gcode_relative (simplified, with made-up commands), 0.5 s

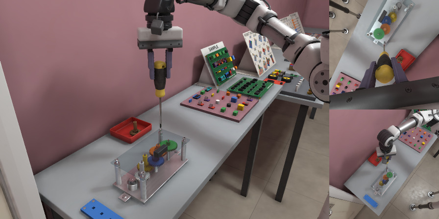R 554 323 1059, -2 0 -100, 41 91 -1, 33. Base. Camera 12 692 1275, 73 -52 -44, -58 -82 1

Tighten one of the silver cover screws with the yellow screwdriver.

G91 G1 X-0.9 Y1.8 Z0.1 A0.0 B0.1 C62.3 S23.6
